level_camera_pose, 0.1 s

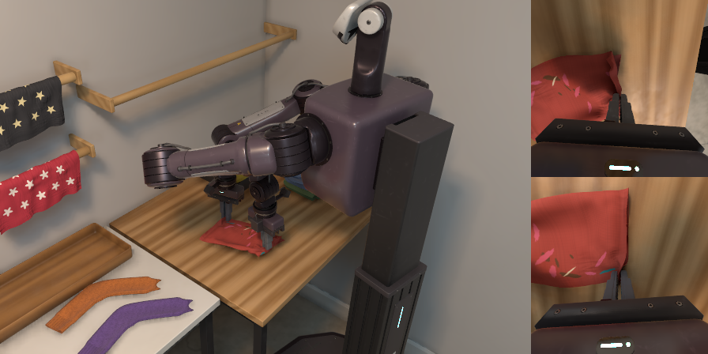R -102 1008 1310, 1 100 -6, -90 3 44, 5. L 31 990 1153, 7 100 0, 66 -5 -75, 2. Base. Camera 1822, 1 54 84, 100 -3 0
R474752577501600494410503544005 L508747538507600500566495425002 B500500500

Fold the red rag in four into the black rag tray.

R475753577501600494410503544007 L509747538505600502573498431005
